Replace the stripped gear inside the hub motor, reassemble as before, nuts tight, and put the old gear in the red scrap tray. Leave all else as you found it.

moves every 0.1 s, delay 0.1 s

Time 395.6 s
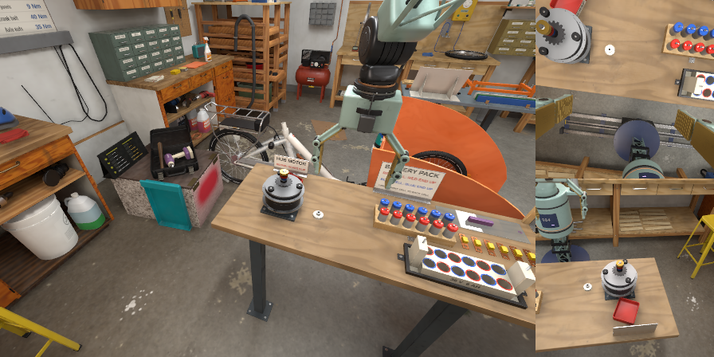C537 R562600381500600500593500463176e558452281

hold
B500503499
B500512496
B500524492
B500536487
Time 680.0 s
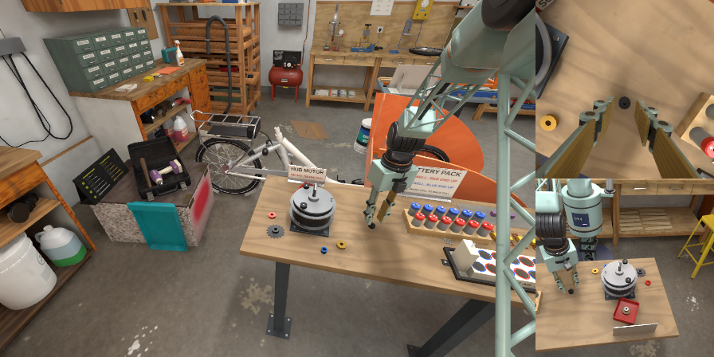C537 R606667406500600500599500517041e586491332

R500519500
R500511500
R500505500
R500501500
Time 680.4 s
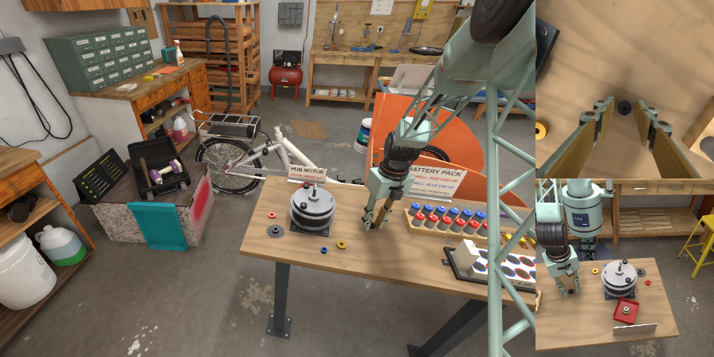C537 R606674406500600500599500517041e587496336

hold
hold
R500500500500500500460
hold
hold
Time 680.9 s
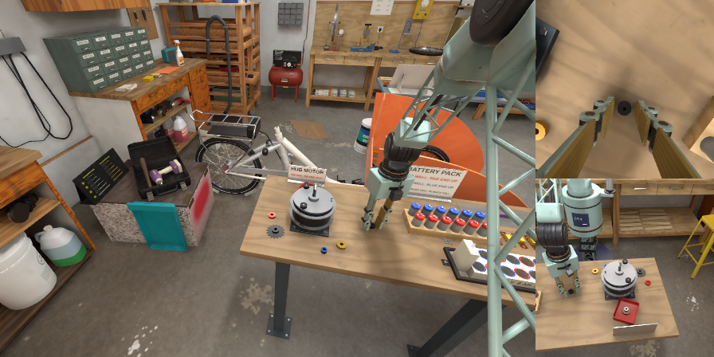C537 R606674406500600500599500517041e587496336

hold
hold
hold
hold
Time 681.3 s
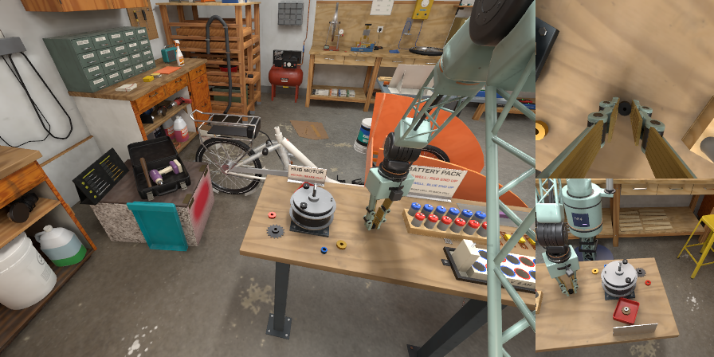C537 R606674406500600500599500517023e587496336

hold
R500483500
R499467500500497500500
R496460499500482500500
R493466501499466500500
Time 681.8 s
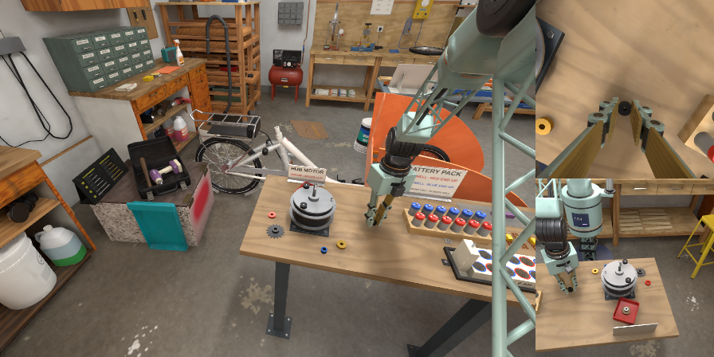C537 R606667407500600501598500519023e586492333

R487467502499458500500
R481466503499457500500
R475469503499456500500
R471473504499456500500
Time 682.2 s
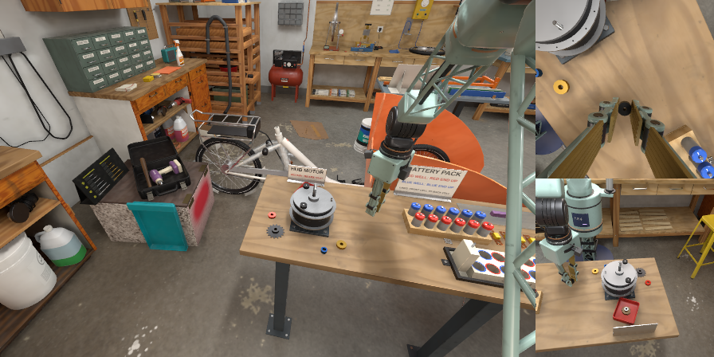C537 R600652407500600501572499569023e581484326

R468476504499456500500
R467478505499456501500
R465481505500456501500
R463484505500456501500
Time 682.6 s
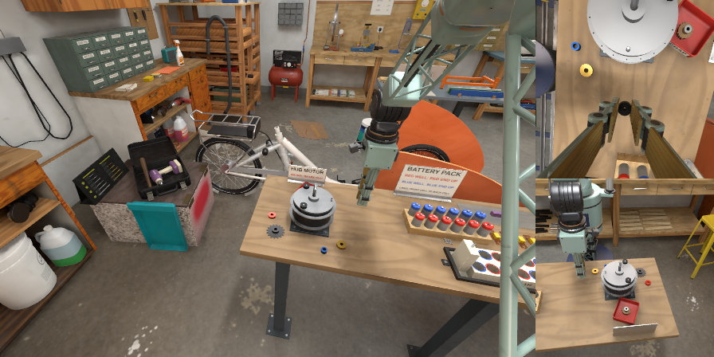C537 R585640409501600500505500600023e570478321

R463488505500456501500
R464491505499456501500
R468497504499456501500
R473502503500456501500
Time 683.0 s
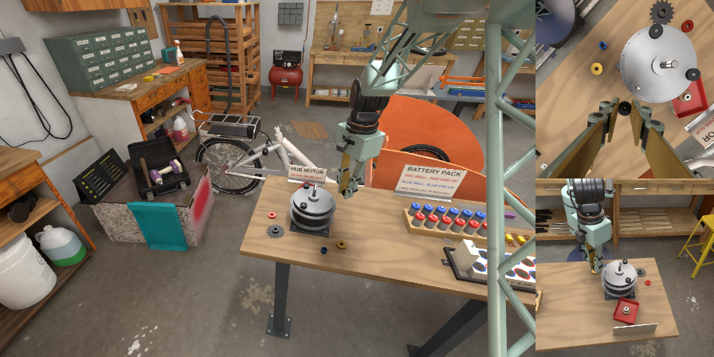C537 R571636411501600500449500586023e563476320

R482507503500457501500
R491509502500459501500
R497507501500472502500
hold
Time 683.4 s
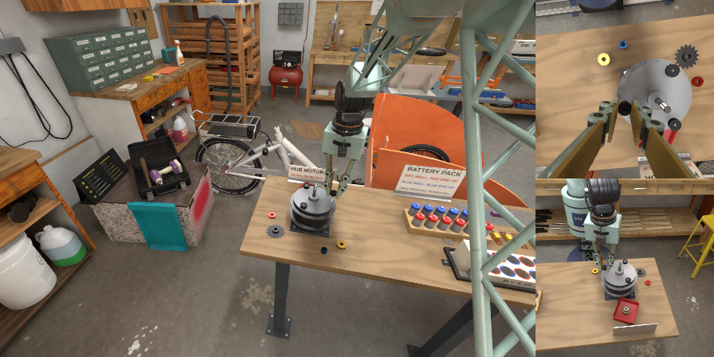C537 R563638412501600500408501538023e559478322

hold
R500500500500500500500
R500501500
R500503500
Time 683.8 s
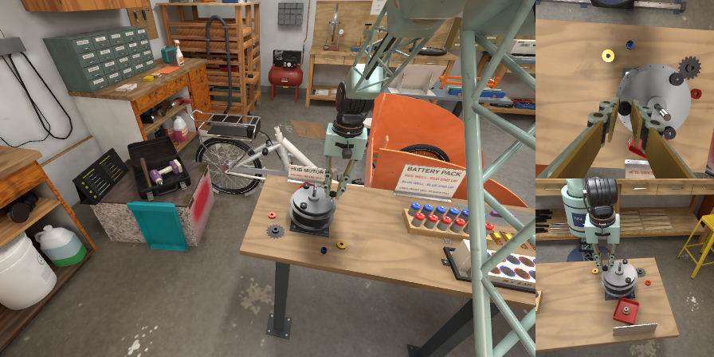C537 R563638412500600500404500529023e560478322

R500505500
R500507500
R500509499
R500510500
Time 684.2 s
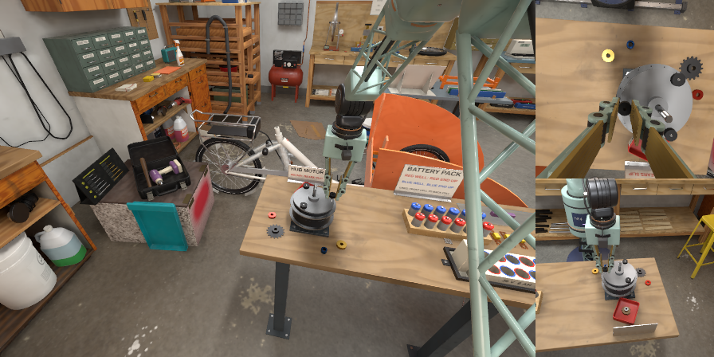C537 R563640412500600500404500529023e559479323

R500510500
R500507500
hold
R500502500
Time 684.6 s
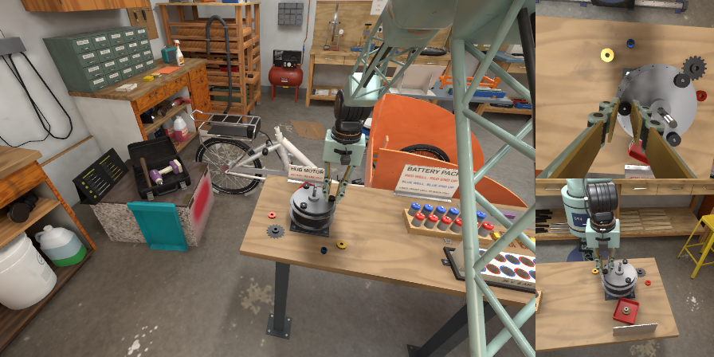C537 R563644412500600500404500529023e560480325

hold
R500502500501501500500
R500502500501514500500
R500502500500530500500
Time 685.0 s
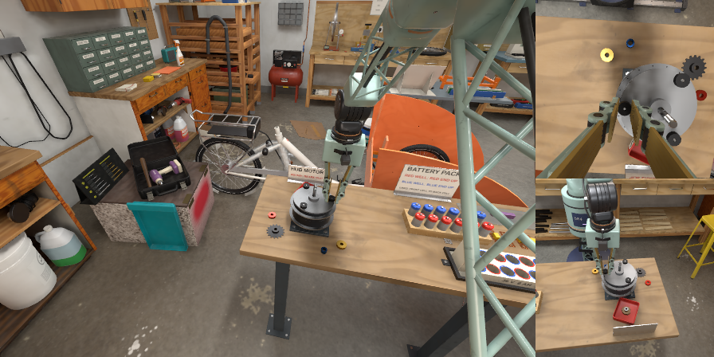C537 R563644412500600500405500532023e560480325

R500502500500540500500
R500502500500542500500
R500502500500541500500
R500502500500541500500
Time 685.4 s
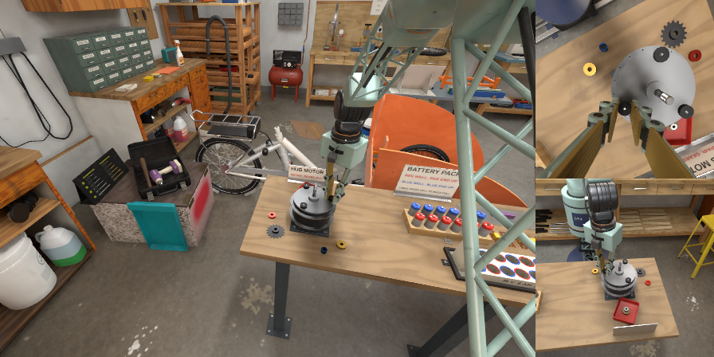C537 R563644412500600500438500578023e559480324

R500502500500541500500
R500502500500541500500
R500502500500542500500
R500502500500542501500
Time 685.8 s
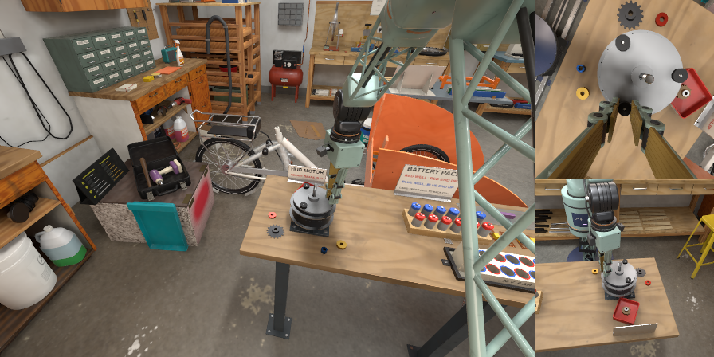C537 R562644412501600500494500600023e559480325

R500502500500542501500
R501502500500542500500
R500502500500542500500
R500502499500542500500
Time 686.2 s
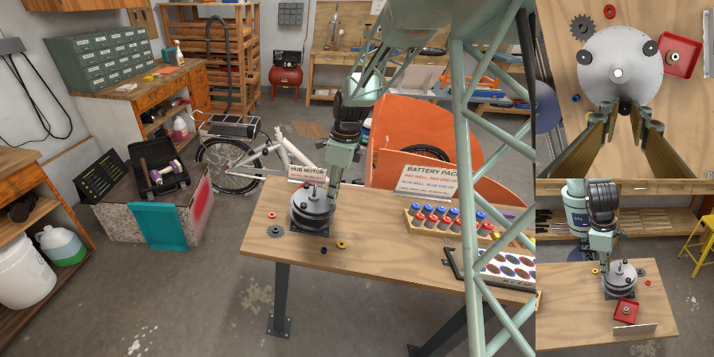C537 R563644412501600500553500585023e559480325

R500502499500542500500
R500502499500542500500
R500502499500542500500
R500502499500542500500
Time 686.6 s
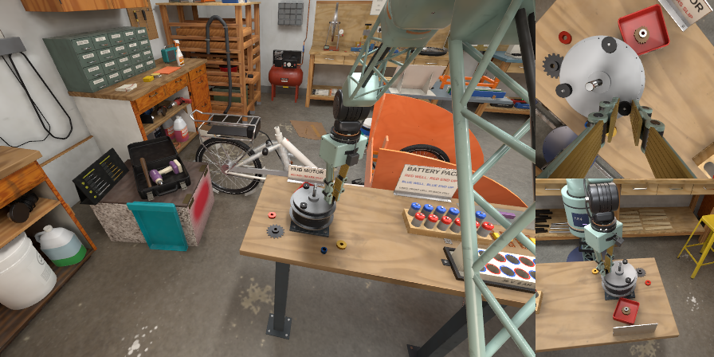C537 R562644412501600500593499537023e559480325

R500502499500542501500
R500502499500542500500
R500502499500542500500
R500502499501542500500
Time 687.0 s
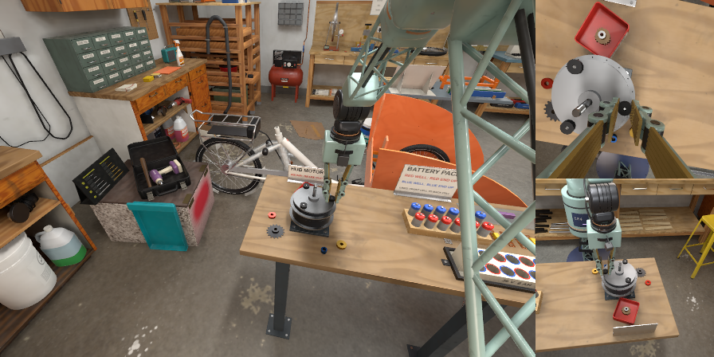C537 R563644412501600500597499476023e559480325

R500502499500542500500
R500502499500542501500
R500502499500542501500
R500502499500542500500
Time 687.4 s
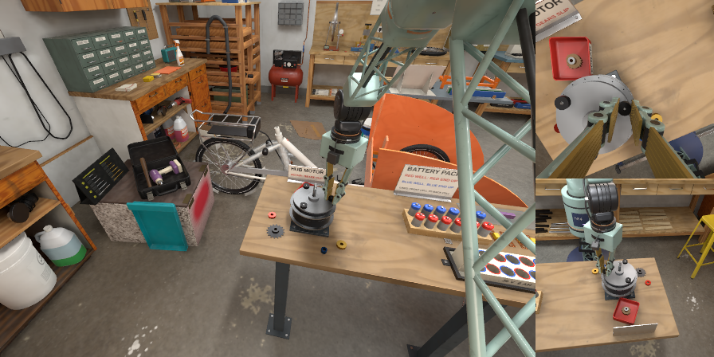C537 R563644412500600500564500423023e559480325

R499502499500542500500
R499502499500542500500
R499502500500542500500
R500502500500542501500
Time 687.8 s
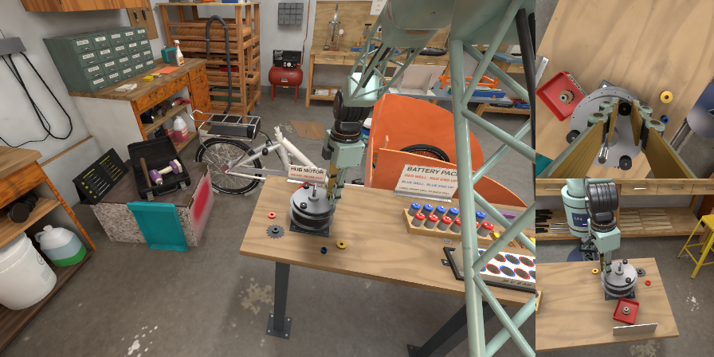C537 R563644412500600500507500400023e559480325

R500502500501542500500
R500502500500542500500
R499502500500542500500
R499502500501542500500
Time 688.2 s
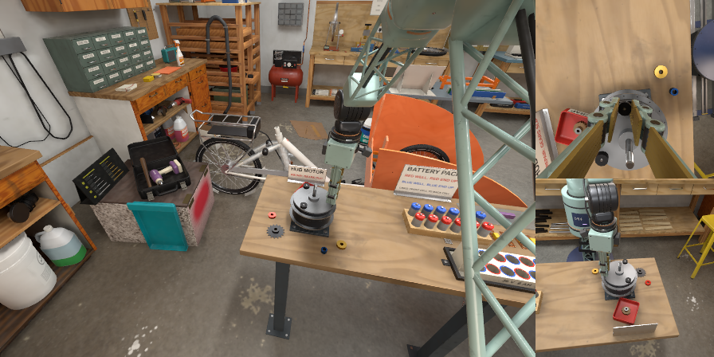C537 R563644412500600500448500415023e559480325

R499502500501542500500
R500502500500539501500
R500502500500525500500
hold
